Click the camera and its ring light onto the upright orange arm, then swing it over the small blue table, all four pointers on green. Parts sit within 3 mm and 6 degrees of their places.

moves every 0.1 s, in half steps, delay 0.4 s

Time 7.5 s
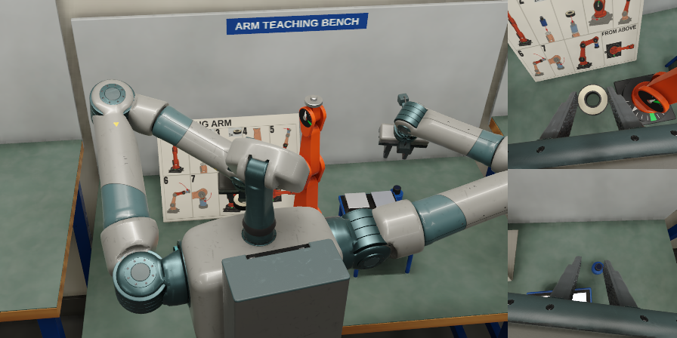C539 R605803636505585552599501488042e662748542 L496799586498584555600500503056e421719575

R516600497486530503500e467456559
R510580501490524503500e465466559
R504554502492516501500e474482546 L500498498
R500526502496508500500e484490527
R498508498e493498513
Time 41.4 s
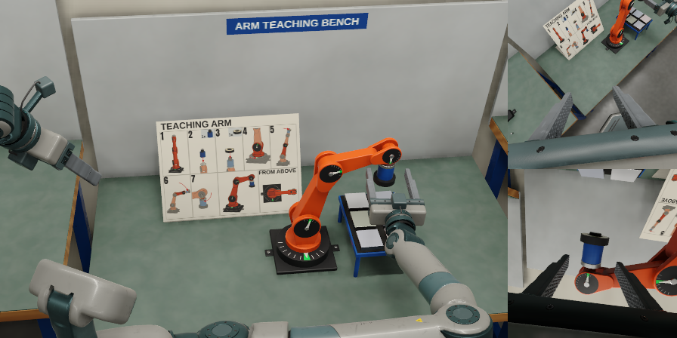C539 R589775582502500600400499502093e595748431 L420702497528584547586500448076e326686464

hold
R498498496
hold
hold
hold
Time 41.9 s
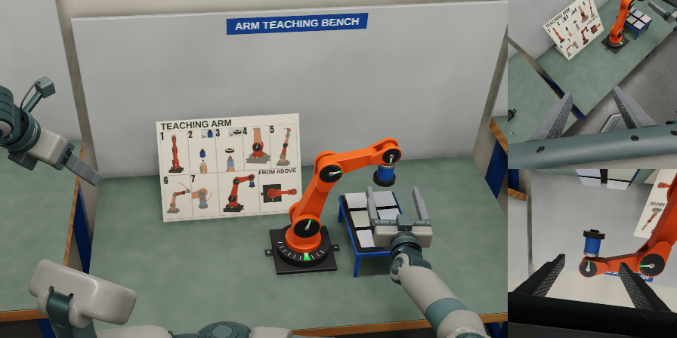C539 R588775567501500600400499501103e594747419 L420702497528584547586500448076e326686464

hold
hold
hold
hold
hold
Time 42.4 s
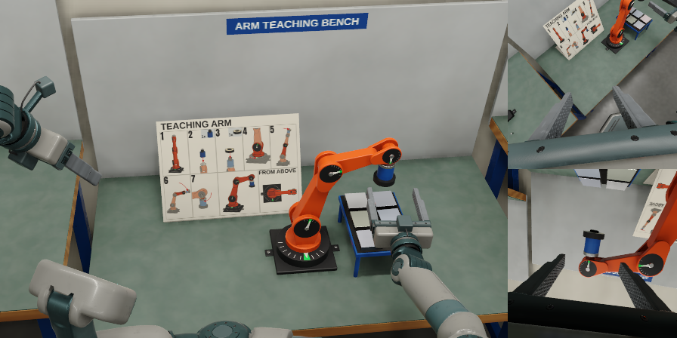C539 R588775567501500600400499501103e594747419 L420702497528584547586500448076e326686464

hold
hold
hold
R500496498
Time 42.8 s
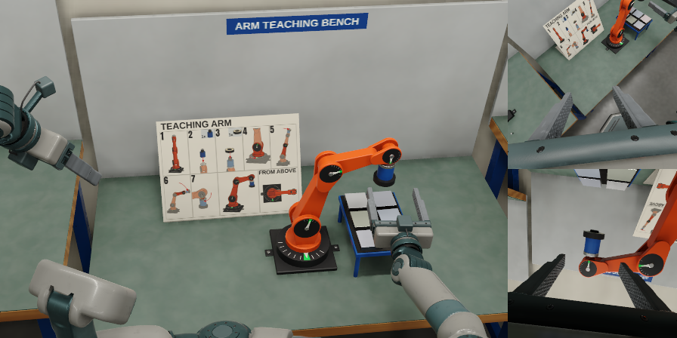C539 R588775567501500600400499501103e594747419 L420702497528584547586500448076e326686464

done
